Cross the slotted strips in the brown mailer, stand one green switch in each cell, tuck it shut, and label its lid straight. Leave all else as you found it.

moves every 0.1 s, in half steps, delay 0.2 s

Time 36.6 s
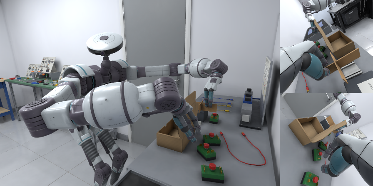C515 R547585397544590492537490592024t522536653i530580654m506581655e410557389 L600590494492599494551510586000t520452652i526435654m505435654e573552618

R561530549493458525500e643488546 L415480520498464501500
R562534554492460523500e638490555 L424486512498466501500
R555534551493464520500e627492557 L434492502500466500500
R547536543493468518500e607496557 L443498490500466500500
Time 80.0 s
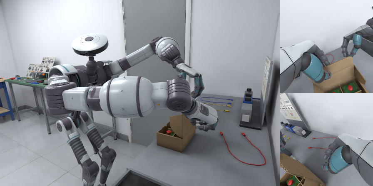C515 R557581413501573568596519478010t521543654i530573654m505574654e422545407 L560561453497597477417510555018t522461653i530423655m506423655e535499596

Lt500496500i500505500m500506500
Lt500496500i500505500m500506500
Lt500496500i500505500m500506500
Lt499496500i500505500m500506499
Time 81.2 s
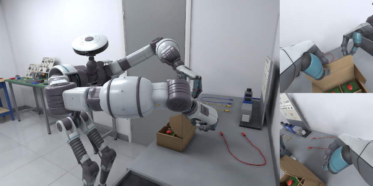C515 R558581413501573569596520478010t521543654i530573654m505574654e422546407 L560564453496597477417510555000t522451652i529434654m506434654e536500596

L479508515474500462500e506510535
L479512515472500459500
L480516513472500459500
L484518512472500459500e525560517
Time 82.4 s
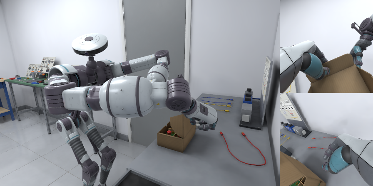C515 R557581414501573568596519478010t521543654i530573654m505574654e422545407 L554568458560546435460588526000t522449652i528432655m506433655e545526602

L509554496473500460500e505584454
L508548497474500462500e503600468
L506536498483500478500e501574482
L504522499494500492500e500536493
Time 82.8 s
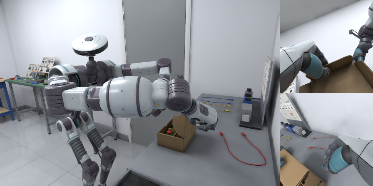C515 R557581413501573568596519478010t521543654i530573654m505574654e422546407 L555575457570508429493600505000t521450652i527433654m506432655e547542594

Le499510496
hold
hold
hold
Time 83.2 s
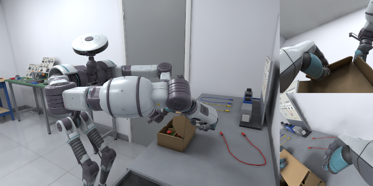C515 R557581413501573568596519478010t521543654i530573654m505574654e422545407 L555577457570499428501600499000t521451652i527433654m506432655e547551592

R508500514 L500508500504500505500t503480492i501513495m501509496
R513500528 L497506500507500510500t501493498i501504499m500503499
R516498538500498500500e511494504 L496506501509504516500t500501500i500499500m500499500
R517498540e509490506 L496508501513508520500
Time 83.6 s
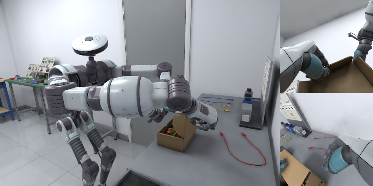C515 R558581415501573568596519478010t521543654i530573654m505574654e422545407 L555577457570500428500600500000t521451652i528433654m506432655e547551592

R517498540e506492505 L494508502518514524500t500501500
R517498540e509494506 L493506500520518527500i500501499m500501499
R518498541e508494507 L493506500524516532500t501502500i500499499m500501499
R518498541 L491508502528516534500t501506499i500494499m501497498
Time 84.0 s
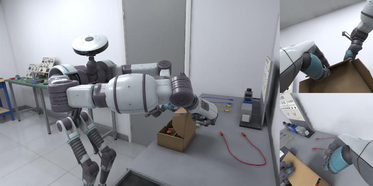C515 R562580424500573568596519479010t521543654i530573654m505574654e424544408 L553578458564517425486598511005t520454653i527430655m505427656e547547598

R516500535 L491508502531516535500t501511499i501489499m501496496e495444546
R513500530e505498504 L491506502531516535500t501514500i502487499m501497496e490436540
R509498526e503496500 L490502500528514534500t500508500i502493500m501501496e491436534
R501500524e496496498 L488504504527516533500t500502501i501499501e487440537
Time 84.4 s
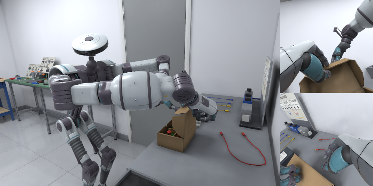C515 R565580433500573568596520479010t521543654i530573654m505574654e426543410 L551579458548544424467589531022t521461652i528422654m506416655e547537608

R486492525e481490492 L484504509525524527500m501506498
R470498527498500497500e461494481 L479510518522530519500m500507499
R457498529494500489500e440490472 L469518525513522510500t500499500
R451500531491500484500 L461528529m499506500
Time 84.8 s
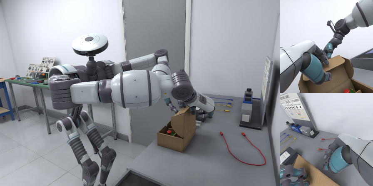C515 R564579438501573568596519478010t521543654i530573654m505574654e425541409 L547580460527565429457574551030t521466653i529418655m507415653e544524615

R451502529491500484500 L462534526
R454508529492500486500 L465538523m500503501
R462510526492500486500t500498500 L473536520m500501501
R465514523493500488500t500497500 L476536518e504522505
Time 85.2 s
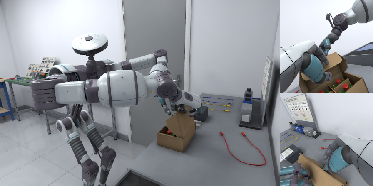C515 R554579445509577563597507477008t521545653i530574654m505574654e412540404 L538586466520568430458571557025t522466653i529419655m506421653e543525622

R467516522493498488500e457494489 L478536514m500499501e503520498
R467518519493498488500t501496500e463494490 L480538513m500498501e504522499
R470520520492500489500t500495501 L484540512m499497502e506524501
R470526517493500490500 L486542511m499496502e505528496
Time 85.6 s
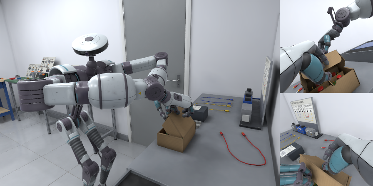C515 R547582449517580558597496477008t521545652i530574654m505574654e402539400 L533593469520568430458571557025t522465653i529419655m506423653e544530623

R484516512497500492500t499495501 L492526506
L498512501m500496501
Rt499495501
Lm500496501
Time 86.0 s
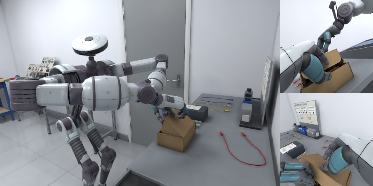C515 R542586452523581555597489477009t522544653i530574654m505574654e395538399 L529600472520568430458571557025t522465653i529419655m506421655e545535623

R498504501t499495502 L503504498m500495501
R492510503498498497500 L502510496m499495501
R488516504495498494500t499494502 L502518496500498500500
R486520505495500494500 L500520497m499494501
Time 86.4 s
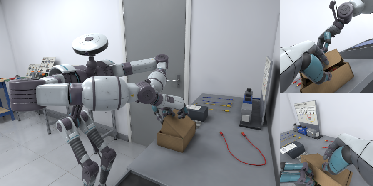C515 R542586452523581555597488477009t522544653i530574654m505574654e395538399 L529600472520568430458571557026t522465653i529419655m506420654e545536623

R489520506 L500516497
R491518504t498492502 L499510498
R492518503t498491502 L497504502m500493502e499498496
R492516503t498490502 L491496512495500494500e499500506
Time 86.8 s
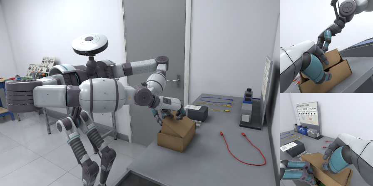C515 R540588454526581552596483478008t522545653i530574654m505574654e392539398 L528604472521568430458571556025t522465653i529419655m506421654e546539622

R494514502t497490502 L485490521489500486500m500493502e499522518
R495512504t497490502 L489488536485500476500m500494502e496558548
R496514505 L498486551481498472500t500498500i500502500m500502500e491566569
R495520506 L516488565484496475500t500496500i500504500m500507499e482552580
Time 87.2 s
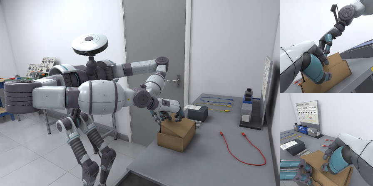C515 R539591454526581553596484478013t521540654i530574654m505574654e391540398 L526603475525563427463576553029t522465653i529419655m506414656e546541624

R492524506t499496500 L530488570485494479500m500508499e478534584
R489530506t500498500 L545498574486488485500t500497499i500503499m500503498e476524578
R491532504t500499500 L554508577488482487500t501490497i500508498m500504498e471540581
R494526505t500500499 L560510578489480488500t500501500i501501500m500501500e465548583
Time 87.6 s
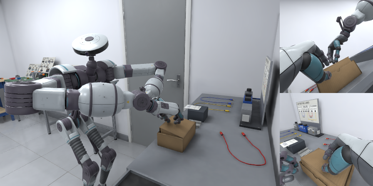C515 R537595455526581552596484478015t520538654i530574654m505574654e391541398 L530600489538549422475587543020t522462653i529422655m506421655e542551640

R495522504t500501500 L561512582490480490500t500496499i500504499m500503500e463538577
R497514502t500501500 L559510583490480490500t500491498i500506498m500504499e466520568
R497512502500500500500t500503500 L559510583490480490500t501485496i500509497m500506498e467512559
R498508501t501503499m501499500 L561510579490482490500t499505501i500496501m500499500e468508554
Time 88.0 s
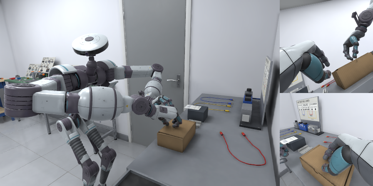C515 R536600456526581552596484478014t521539654i530574654m505574654e390543397 L543602506552540425477592533013t522458652i530426654m506423654e535559657

R500502500t501504499i500499500 L561510579490482490500t499511503i500491502m500497501e470504547
R502488496t500506499i500496500m500496500 L557512580491480492500i500491503m500496502
R505472494501498502500t500504500m500496500 L553510578491480492500
R509468488502490506500t500503500i500496500m500496500e511514502 L540506565491484492500
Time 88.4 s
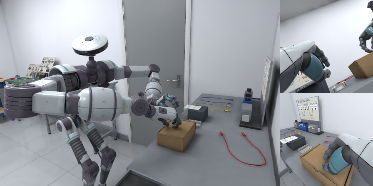C515 R536601456526581552596484478010t521543653i530573654m506573654e390543397 L556604524564531430480595523014t521458652i530425654m506424654e528561669

R514474485504480509500t500503500i500495500m500495500e521538502 L532506553494486495500
R517482480507472512500t500503500 L530506540495488496500
R522484476509466516500t500503500i500496500m500496500 L529506533495490496500
R527478473510462517500t500503500i500497500 L529502526496492495500
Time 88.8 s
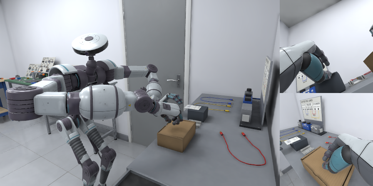C515 R537595454516581556599489487000t521547653i530568655m506568654e392546398 L565605538573524436482597516019t521461653i530422655m506423655e523562676

R527482473509460518500t500501500i500499500m500499500 L529502516
R527482473509460518500t501506498i500495498m500498499 L524502505e505494494
R527484473509462518500t501512496i499491496m500496498 L513500500
R527484473509462518500t501513495i499490496m500496498e610496551
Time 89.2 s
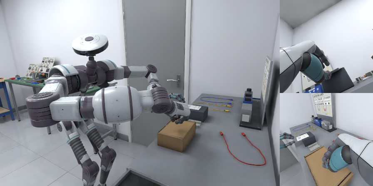C515 R541591448490578562599501515000t521549653i530565655m506565654e406554401 L571605543576521439484598513019t521461653i530422655m506423655e521563678

R525484474509462518500t501505499i500496499m500499500e621490562
R520486480506468515500t501500500i500498500m500501501e607488560
R513494490502482509500i500498500e563492538
Ri500498499
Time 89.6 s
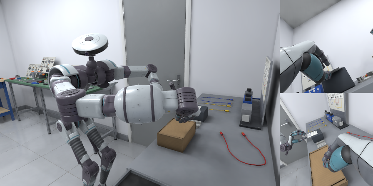C515 R545588443466571562592509539000t521551652i530565654m506562653e429554411 L572605543576521439484598513019t521461653i530422655m506423655e522561677

hold
hold
hold
hold
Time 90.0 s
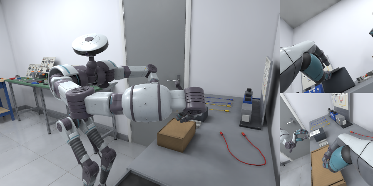C515 R546587442459569560588512546000t521549653i530564655m506563654e437554416 L572605543576521439484598513019t521461653i530422655m506423655e522562678

R502502503 L503502500
hold
R500500500t501502499 L500500500
hold
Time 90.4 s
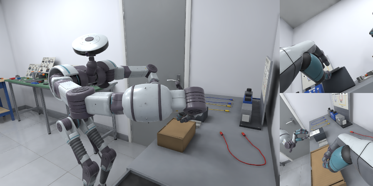C515 R546587442459569560588513546000t521550653i530565654m506563654e437553416 L572605543576521439484598513019t521461653i530422655m506423655e522562678

Rt501503499i500497499
Rt501503500 L502502499
L511502492
L520502483
L525502479
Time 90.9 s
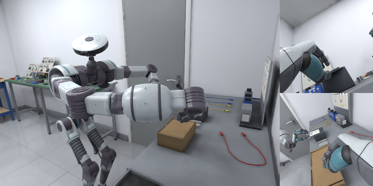C515 R546587442459569560588513546000t521550653i530564654m506563654e437553416 L572605543576521439484598513019t521461653i530422655m506423655e522562677

L523502481
L521500485
Ri500498499 L516500488
L510500493
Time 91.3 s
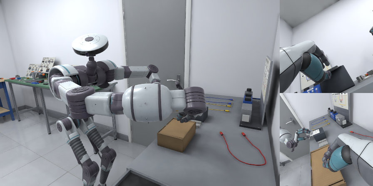C515 R546587442459569560588513546000t521550653i530565655m506563654e437553416 L577606539576521439484598513019t521461653i530422655m506423655e525562674

hold
hold
Lt500499500i500503500m500502500
Lt500496500i500506500m500505500
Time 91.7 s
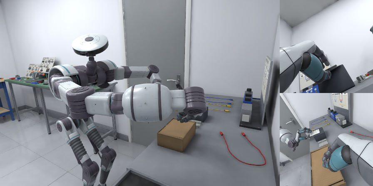C515 R546587442459569560588513546000t521550653i531565654m506563654e437553416 L580606537576521439484598513019t521461653i530422655m506423655e526563672

Li500507500m500505500
Lt500496500i500507499m500506499
Lt500496500i500507499m500506499
Ri499497499 Lt500496500i500506500m500505500
Lt500496500m500504500
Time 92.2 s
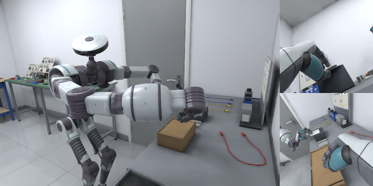C515 R546587442459569560588513546000t521550653i531565654m506563654e437553416 L579606537576521439484598513009t521458653i530429655m506428655e526563672

Lt500496500i500503500m500504500
Lt500496500
Lt500498500
Lt500495498i500506498m500501499
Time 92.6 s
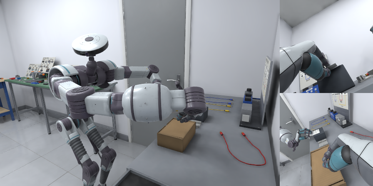C515 R546587442459569560588513546000t521550653i530565654m506563654e437553416 L579606537576521439484598513000t522454653i530434655m506434654e526563672

Rt500502499 Lt501489496i500510496m500503498
Lt502484494i499513495m501504497
Li499512495
Rt501502499 Lm501504498
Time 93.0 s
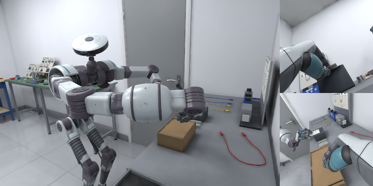C515 R546587442459569560588513546000t521550653i530565654m506563654e437553416 L580606537576521439484598513000t522452653i530436655m506435654e526563672

L497500500
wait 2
L492488503
L486474505e491488514
L482464509e487480522
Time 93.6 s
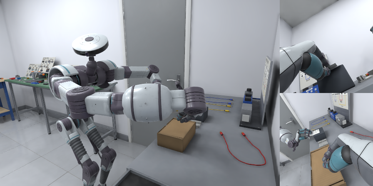C515 R546587442459569560588513546000t521550652i530565654m506563654e437553416 L580606537577521439484598513000t522452653i530436655m506435653e526563672

L482458509
L480458500
L475460483
Ri500498500 L469472458
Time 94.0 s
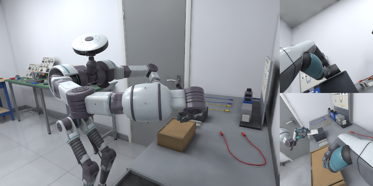C515 R546587442459569560588513546000t521550652i530565654m506563654e437553416 L576599539577521439484598513000t522451653i530437654m506435654e523560676

L464480435e538500447
L458490417e550508426
L456496408500502500500e552514412
Ri500498499 L454500405e552516402
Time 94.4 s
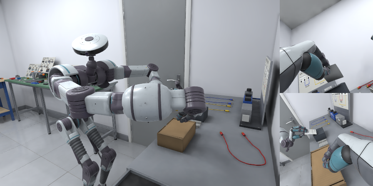C515 R546587442459569559588513546000t521550652i530565655m506563654e437553416 L571593533576521439483598513000t522451653i530437654m506435654e526559672

L451500404e550514393
L450500403e545516389
L452500401500502500500e538518390
L453502403e531520387
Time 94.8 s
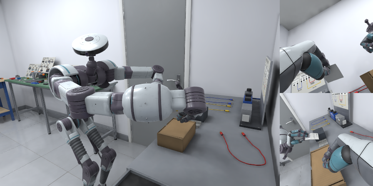C515 R546587442459569559588513546000t521550652i530564655m506563654e437553416 L560592511576521438484598513000t522451653i530437654m506435654e537562651

L452502406e525522389
L454502407e519522391
L456502411500502500500e511520394
L460504420e506518408
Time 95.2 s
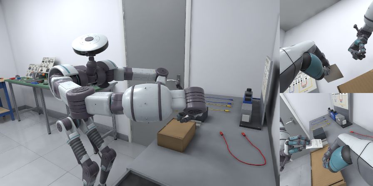C515 R546587442459569560588513546000t521550652i530565655m506563654e437553416 L550592489575521438484598513000t522451653i530437654m506435654e544567627

Ri500497499 L466506431e502516419
L471508437e498516424
L474506442e497514435
L484504465
